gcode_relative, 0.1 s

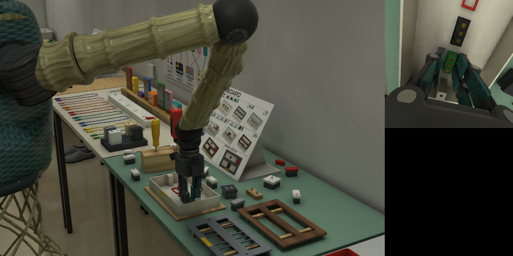R 527 -280 30, 0 0 -100, 98 -21 0, 24. Base. Camera -431 -1473 789, 60 73 -32, 77 -64 -2

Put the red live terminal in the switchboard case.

G91 G1 X2.0 Y-1.5 Z11.2 A0.0 B0.0 C0.0 S27.5
